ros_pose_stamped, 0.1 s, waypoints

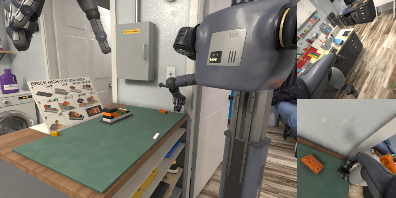R -156 -506 58, -1 0 -100, -97 -25 1, 10, tips 15 35 124, 23 61 125, 6 60 125, -10 40 60, -21 40 54. L 606 54 398, 0 0 -100, -100 0 0, 96, tips 15 12 123, 21 -106 124, 4 -106 125, -13 -107 122, -28 -104 102. Base. Camera 651 352 371, -54 -82 -21, -84 54 2
right_pose: {position: {x: -0.1562, y: -0.5057, z: 0.0578}, orientation: {x: 0.790, y: -0.613, z: -0.004, w: 0.005}}
right_gripper: {position: 0.0102}
right_thumb: {thumb_x: 0.0152, thumb_y: 0.0350, thumb_z: 0.1238}
right_index: {index_x: 0.0231, index_y: 0.0608, index_z: 0.1248}
right_middle: {middle_x: 0.0055, middle_y: 0.0597, middle_z: 0.1249}
right_ring: {ring_x: -0.0095, ring_y: 0.0401, ring_z: 0.0598}
right_little: {little_x: -0.0210, little_y: 0.0396, little_z: 0.0541}
left_pose: {position: {x: 0.6060, y: 0.0535, z: 0.3978}, orientation: {x: -0.707, y: 0.707, z: 0.000, w: 0.000}}
left_gripper: {position: 0.0960}
left_thumb: {thumb_x: 0.0151, thumb_y: 0.0120, thumb_z: 0.1231}
left_index: {index_x: 0.0211, index_y: -0.1057, index_z: 0.1242}
left_middle: {middle_x: 0.0040, middle_y: -0.1062, middle_z: 0.1253}
left_ring: {ring_x: -0.0125, ring_y: -0.1069, ring_z: 0.1215}
left_little: {little_x: -0.0281, little_y: -0.1044, little_z: 0.1022}
base: {forward: 0.0000, left: 0.0000, turn_left: 0.000}

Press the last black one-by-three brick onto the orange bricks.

right_pose: {position: {x: -0.0556, y: -0.5366, z: 0.0825}, orientation: {x: 0.893, y: -0.449, z: -0.003, w: 0.022}}
right_gripper: {position: 0.0000}
right_thumb: {thumb_x: 0.0161, thumb_y: 0.0515, thumb_z: 0.1179}
right_index: {index_x: 0.0215, index_y: 0.0516, index_z: 0.1213}
right_middle: {middle_x: 0.0051, middle_y: 0.0494, middle_z: 0.1201}
right_ring: {ring_x: -0.0100, ring_y: 0.0415, ring_z: 0.0566}
right_little: {little_x: -0.0209, little_y: 0.0406, little_z: 0.0524}
left_pose: {position: {x: 0.6064, y: 0.0535, z: 0.3978}, orientation: {x: -0.707, y: 0.707, z: 0.000, w: 0.000}}
base: {forward: -0.0002, left: 0.0000, turn_left: 0.000}
